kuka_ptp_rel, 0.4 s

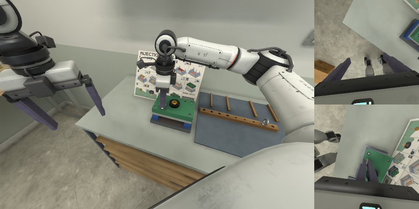R joints 91 43 -81 101 -88 100 0, 462 -198 140, 0 0 -100, 86 -52 0, 7. L joints 108 31 -88 98 107 -99 69, 436 115 224, 0 0 -100, 0 -100 0, 128. Torso joints 378. Base. Camera 145 -32 490, 65 -28 -70, -39 -92 0

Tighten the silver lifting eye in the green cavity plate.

R: PTP_REL {A1 0.01, A2 -0.02, A3 0.08, A4 -0.02, A5 0.03, A6 0.10, A7 10.91}
R: GRIP(0.3)
L: PTP_REL {A1 0.06, A2 -0.03, A3 0.03, A4 -0.07, A5 0.06, A6 -0.06, A7 -0.02}
